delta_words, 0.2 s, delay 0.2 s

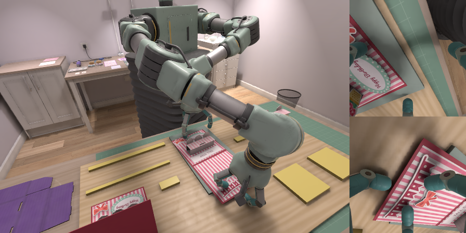R 149 439 311, -12 97 23, -45 -26 85, 48, tips 0 -32 133, 28 16 133, -28 16 133. L 53 426 600, 2 100 4, -46 -2 89, 120, tips 0 68 147, 59 -34 147, -59 -34 147. Base. Camera 459, -3 53 85, 100 6 0

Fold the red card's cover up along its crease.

R left 6 up 4 away 9t500500500i500500500m501500500 L right 1 down 4 away 1 tipaway 1 tipright 1 open 1t500500500i501501500m500500500 B500500500
